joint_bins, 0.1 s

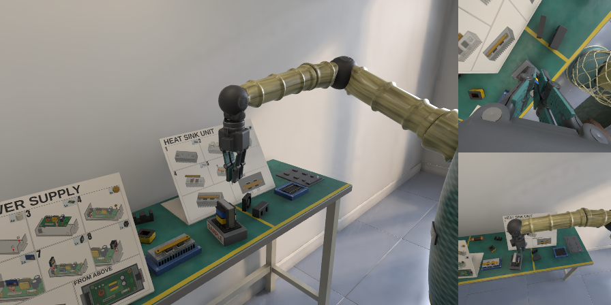R joints 116 34 72 102 -70 -84 -21, 724 -76 178, 0 -1 -100, -100 9 0, 8. Torso joints 518. Base. Camera 359 738 566, 40 -85 -33, -91 -42 -2

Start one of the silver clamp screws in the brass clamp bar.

125 118 129 119 128 128 125 1 128 128 128 128
